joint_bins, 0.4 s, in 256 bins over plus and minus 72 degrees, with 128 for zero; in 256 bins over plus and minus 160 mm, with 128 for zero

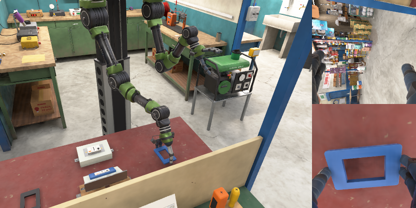R joints -3 26 60 -15 -49 -157, 688 -205 47, 0 0 -100, -97 24 0, 114, tips 0 -65 146, 12 66 146, -12 67 147. L joints 0 16 135 0 -115 0, 621 220 451, 97 0 -26, -26 0 -97, 126, tips 0 75 145, 12 -74 147, -12 -74 147. Torso joints 769. Base. Camera 1279 -858 921, -61 59 -54, 67 74 4

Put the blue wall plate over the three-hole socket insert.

128 127 132 128 125 128 200 128 128 128 128 129 128 128 129 128 128 128 128 128 128 128 255 128 128 128 128 128 128 128 128 128 128 128 128 128
